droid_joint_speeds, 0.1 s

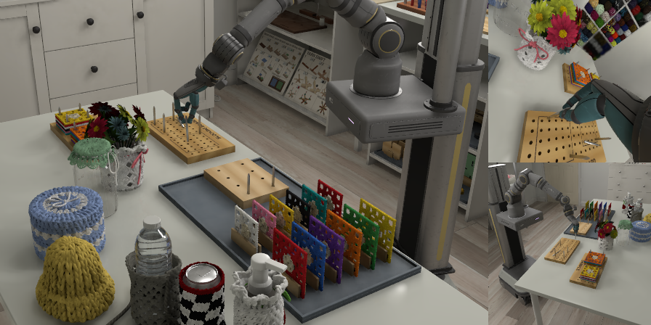R joints -1 43 17 83 -57 33 71, 627 84 111, 0 0 -100, 95 -30 0, 0, tips 13 33 105, 14 48 106, 5 37 59. Torso joints 483. Base. Camera 904 1726 828, -23 -86 -45, -97 25 1

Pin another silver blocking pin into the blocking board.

[0.52, 0.29, 0.22, -0.27, -0.05, -0.11, -0.42, 1.00, 0.000, 0.000, 0.000, 0.000, 0.000, 0.000, 0.000, 0.000, 0.000, 0.002, 0.000, 0.000, 0.00]
